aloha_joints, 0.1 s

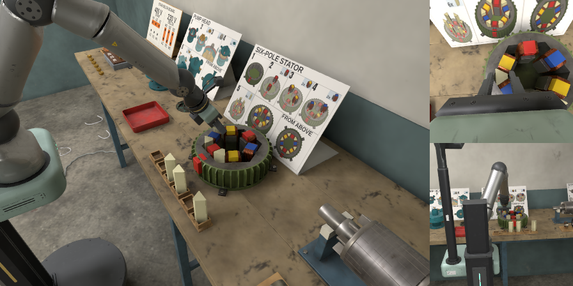R joints 39 34 22 106 1 13 -24, 622 -183 107, 52 1 -85, 0 -100 -1, 35. Torso joints 490. Camera 222 -854 656, 39 68 -62, 86 -52 -3
[0.673, 0.590, 0.382, 1.857, 0.016, 0.219, -0.419, 0.32, 0.490]

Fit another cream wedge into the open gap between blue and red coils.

[0.736, 0.526, 0.426, 1.872, 0.030, 0.275, -0.442, 0.32, 0.490]
